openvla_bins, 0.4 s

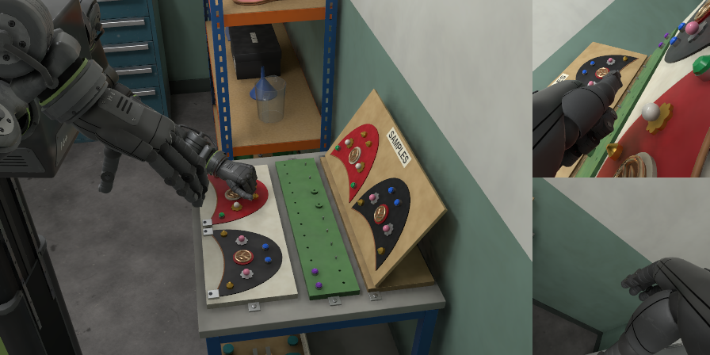R -119 8 620, 2 80 60, 100 1 -5, 81, tips 13 -10 103, 18 89 104, 3 90 105, -11 90 102, -24 88 86. L -29 57 1452, 56 76 35, -64 12 76, 0, tips 45 -84 66, 19 -39 48, 4 -37 44, -11 -35 40, -24 -35 37. Base. Camera 923, -2 -80 -60

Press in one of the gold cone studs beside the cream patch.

128 128 128 128 128 128 255 128 128 128 128 128 128 128 128 128 128 128 128 128 128 128 134 135 140 128 127 128 0 128 128 128 128 127 127 128 126 128 128 128 128 128 127 127 128 128 128
